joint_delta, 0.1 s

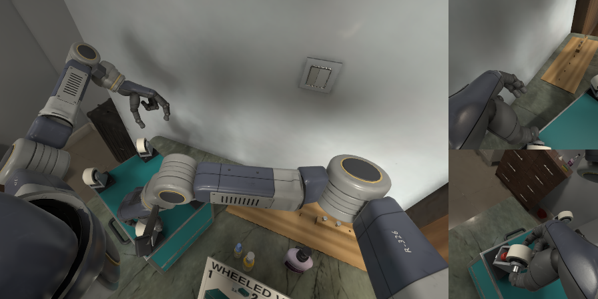R joints -24 79 -86 83 75 -56 5, 218 282 251, 0 0 -100, -21 98 0, 32, tips 15 14 125, 15 78 125, 6 44 74, -10 40 66, -22 39 59. L joints 63 77 -55 49 101 -102 -42, 497 425 331, -26 -33 -90, -79 62 0, 62, tips 15 -8 124, 24 -85 125, 7 -85 126, -10 -40 66, -21 -39 60. Torso joints 629. Base. Camera 108 32 740, 63 24 -74, 36 -93 0

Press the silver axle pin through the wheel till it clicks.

R501504492523447494601485t501508499i501494499m500500500r500500500l500500500 Lt500501500i500500500m500500500r500500500l500500500 B500500500
